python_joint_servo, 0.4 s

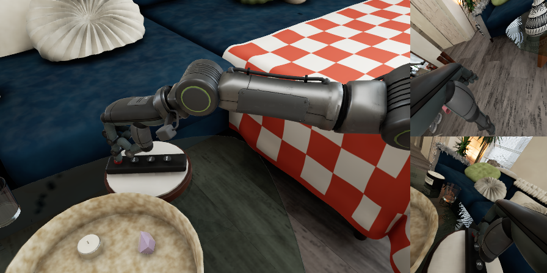R joints 26 29 67 26 -38 8, 803 -480 64, 34 4 -94, 93 -16 33, 0, tips 26 52 96, 21 56 148, 7 52 88, -12 48 79, -26 46 71. L joints 12 50 120 42 -86 26, 567 451 217, 0 0 -100, -100 0 0, 114, tips 18 13 147, 25 -124 148, 5 -125 149, -15 -125 145, -33 -123 122. Torso joints 432. Camera 529 -50 486, 16 -76 -63, -98 -17 -5
right.servo_j([0.458, 0.503, 1.168, 0.458, -0.666, 0.140])
right.gripper.move(0.000)
right.move_thumb(0.026, 0.052, 0.096)
right.move_index(0.021, 0.056, 0.148)
right.move_middle(0.007, 0.052, 0.088)
right.move_ring(-0.012, 0.048, 0.079)
right.move_little(-0.026, 0.046, 0.071)
left.servo_j([0.217, 0.876, 2.091, 0.741, -1.503, 0.450])
left.gripper.move(0.114)
left.move_thumb(0.018, 0.013, 0.147)
left.move_index(0.025, -0.124, 0.148)
left.move_middle(0.005, -0.125, 0.149)
left.move_ring(-0.015, -0.125, 0.145)
left.move_little(-0.033, -0.123, 0.122)
torso.move(0.432)

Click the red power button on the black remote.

right.servo_j([0.457, 0.496, 1.144, 0.462, -0.642, 0.127])
right.move_index(0.021, 0.057, 0.149)
